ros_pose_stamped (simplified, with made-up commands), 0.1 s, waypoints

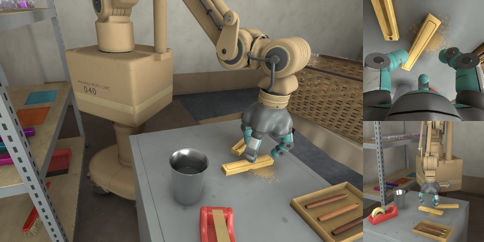R 295 659 73, 0 0 -100, 71 71 0, 58, tips 0 -39 119, 34 20 120, -34 20 120. Camera 740 648 366, -79 -36 -49, -43 90 4
pose: {position: {x: 0.2950, y: 0.6590, z: 0.0732}, orientation: {x: -0.383, y: -0.924, z: -0.001, w: 0.002}}
gripper: {position: 0.0579}
thumb: {thumb_x: 0.0000, thumb_y: -0.0388, thumb_z: 0.1192}
index: {index_x: 0.0343, index_y: 0.0198, index_z: 0.1198}
middle: {middle_x: -0.0343, middle_y: 0.0198, middle_z: 0.1198}

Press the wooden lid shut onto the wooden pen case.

pose: {position: {x: 0.2976, y: 0.6559, z: 0.0707}, orientation: {x: -0.383, y: -0.924, z: -0.001, w: 0.002}}
gripper: {position: 0.0571}
thumb: {thumb_x: 0.0000, thumb_y: -0.0391, thumb_z: 0.1193}
index: {index_x: 0.0340, index_y: 0.0193, index_z: 0.1190}
middle: {middle_x: -0.0340, middle_y: 0.0193, middle_z: 0.1190}
